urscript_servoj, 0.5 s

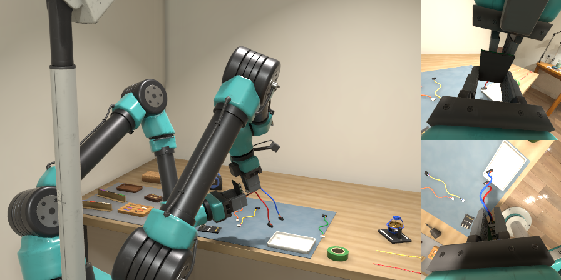R joints -22 38 97 134 -48 76, 596 -21 190, 30 -14 -94, -43 -90 0, 16. L joints -3 55 130 155 98 -20, 565 5 153, 88 -42 23, -43 -90 0, 44. Camera -665 -972 739, 72 64 -25, 67 -74 1
servoj([-0.3764, 0.6604, 1.6858, 2.3373, -0.8402, 1.3291]) # right
rq_move(211) # right
servoj([-0.0565, 0.9518, 2.2768, 2.7026, 1.7179, -0.3528]) # left
rq_move(136) # left

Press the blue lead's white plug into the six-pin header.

servoj([-0.3763, 0.6606, 1.6851, 2.3374, -0.8403, 1.3280]) # right
rq_move(255) # right
rq_move(163) # left
